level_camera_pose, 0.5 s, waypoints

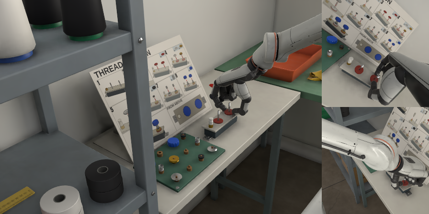R 206 619 1068, 0 100 0, -75 0 66, 13, tips 25 41 155, 25 86 157, 9 64 90, -14 61 80, -31 59 73. Base. Camera 656, -2 48 88, 100 5 0
R552655517500600500425500566013t500500500i500500500m500500500r500500500l500500500 B500500500

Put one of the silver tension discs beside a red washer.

R551652517500600501425500566026t499493500i499512499m500499509r500496506l501497506
